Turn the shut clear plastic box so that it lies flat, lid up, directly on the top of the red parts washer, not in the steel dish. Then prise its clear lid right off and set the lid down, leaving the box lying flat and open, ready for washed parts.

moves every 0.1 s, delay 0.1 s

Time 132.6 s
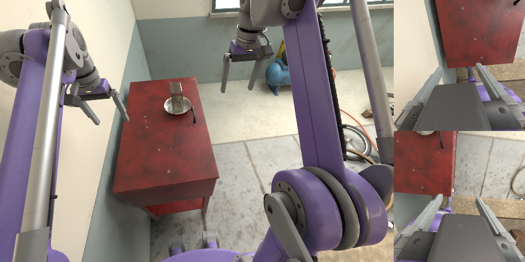C552 R530580359500600500599500515080e540554267 L430596338500600500599500515080e453551240

hold
R495506503502500499500
R487514507506501498500
R477524512511502497500
R469532516516503496500
R465536519519503496500
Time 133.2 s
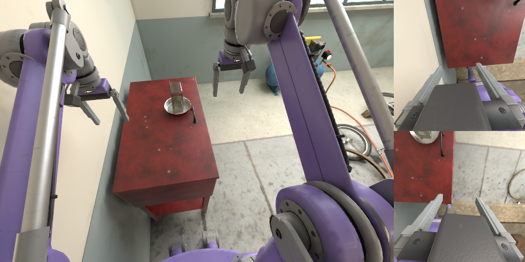C552 R521590364505599516599493512080e540552258 L430596338500600500599500515080e453551240

R465537521521502498500
R465536522522501500500
R465535522522500501500
R464535522522498503500
R463535523522497505500
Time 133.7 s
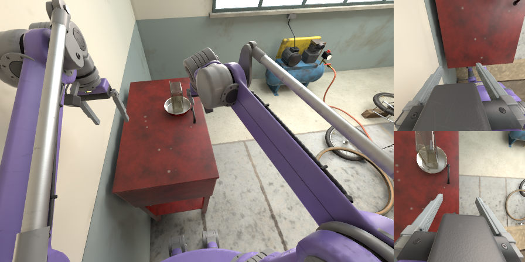C552 R502610377505584554599489507080e542550249 L430596338500600500599500515080e453551240

R463534524522495506500
R464534525521494508500
R465534527520492510500
R466533528518491510500
R473528527514493508500
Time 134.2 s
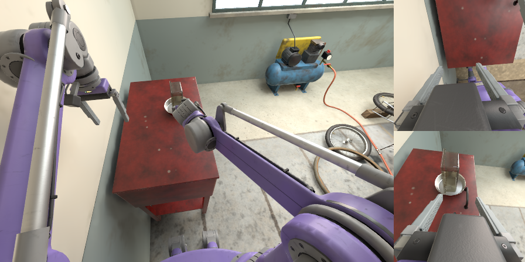C552 R482629390486557581599501517080e537552258 L430596338500600500599500515080e453551240

R482522525508495505500
R491514517
hold
R500501500
hold
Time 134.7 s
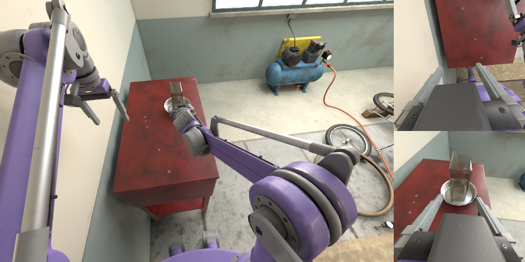C552 R477636398480550584598504521080e533555267 L430596338500600500599500515080e453551240

hold
R498503506500499500500
R496508514500498500500
R494513521500497500500
R493515526500497500500
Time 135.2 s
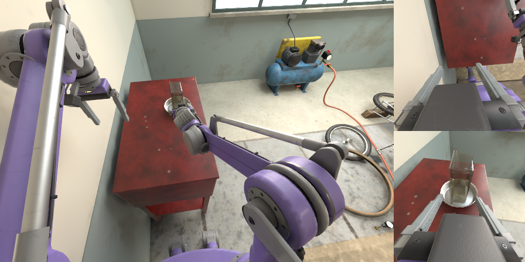C552 R475639403478550584597504524080e530557272 L430596338500600500599500515080e453551240

R493515525500498500500
R494513520
R496510515
R497507512
R498504508
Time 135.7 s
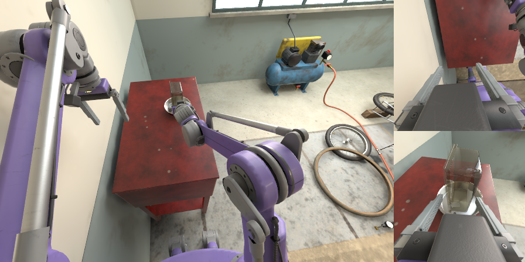C552 R472645413476550583597504525080e526563282 L430596338500600500599500515080e453551240

R499502503
hold
R500500500500500500460
R500500500500500500460
R500500500500500500460
R500500500500499500460
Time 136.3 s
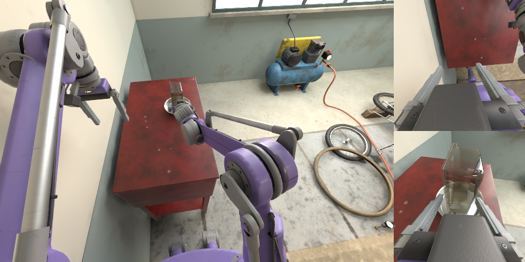C552 R472646414476550583597504525066e526564283 L430596338500600500599500515080e453551240

R500500500500499500460
R500500500500500500460
R500500500500500500460
R499500500500500500460
hold
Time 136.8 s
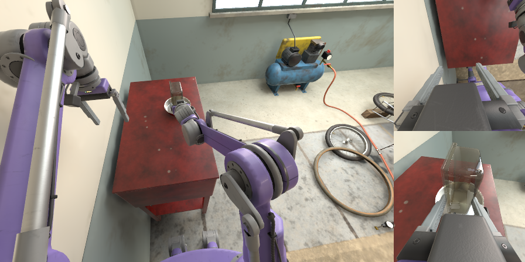C552 R472646414475550583596504526058e526564283 L430596338500600500599500515080e453551240

hold
hold
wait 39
R500498500
R500490500
R500482500
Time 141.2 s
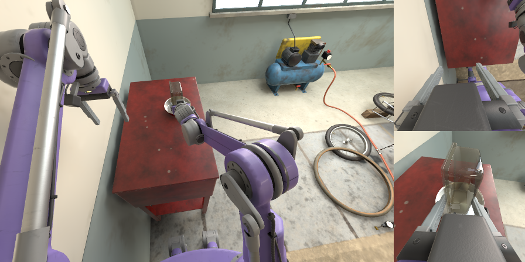C552 R472644414476550583596504526058e526563282 L430596338500600500599500515080e453551240

R500474499
R500472500
R500483500
R500495500
hold
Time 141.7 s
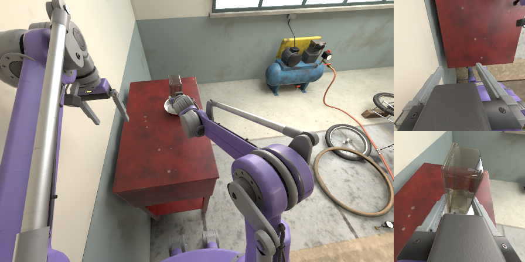C552 R472634414476550583596504526058e528561278 L430596338500600500599500515080e453551240

hold
hold
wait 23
R504489493
R508479485499501501500
R512479477491504503500
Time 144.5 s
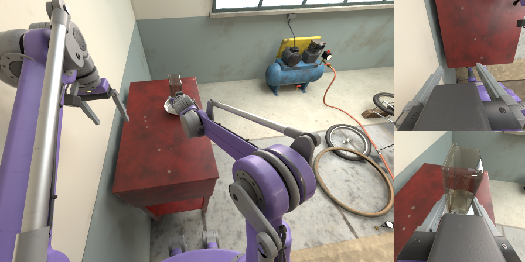C552 R472633413476550583596504526058e529560276 L430596338500600500599500515080e453551240

R514485473482508505500
R514492473478508507500
R512497474477507508500
R511500475477505509500
R510502475478503510500
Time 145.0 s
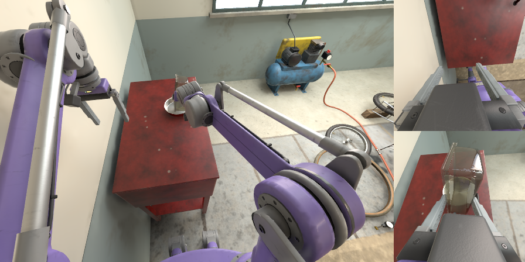C552 R480626398478574563597522509058e535554266 L430596338500600500599500515080e453551240

R508504475478501512500
R507506476478500513500
R506507477479498514500
R506507478481497516500
R505508479483495518500
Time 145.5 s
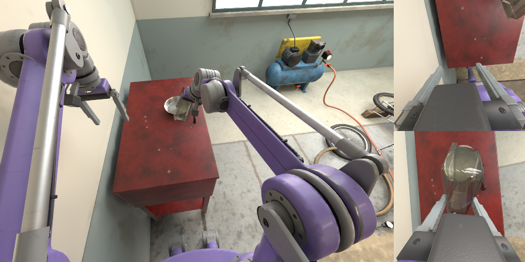C552 R484628384458586530589545495058e537555267 L430596338500600500599500515080e453551240

R505509479484494519500
R505509480485493520500
R505510481487492521500
R505512481490491521500
R505513482492491522500
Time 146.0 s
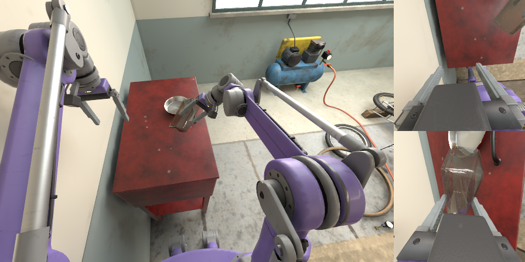C552 R486633373427568501568573489058e540558276 L430596338500600500599500515080e453551240

R505515483494491523500
R505517484496490523500
R505520486498490523500
R504524488500491522500 L501501501500499499470
R503529491501494516500 L507507507499496496500
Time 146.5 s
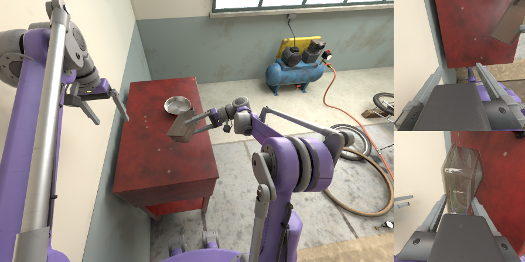C552 R489642364407530481532594491058e543569293 L430596338500600500599500515080e453551240

R502531494500496508500 L514514515499492493500
R501525498500498503500 L519522523498487488500
R500515500500499500510 L523527527497484484500
R499506500500500498508 L523529528496483483500
R498501500499500496520 L522530526495483483500
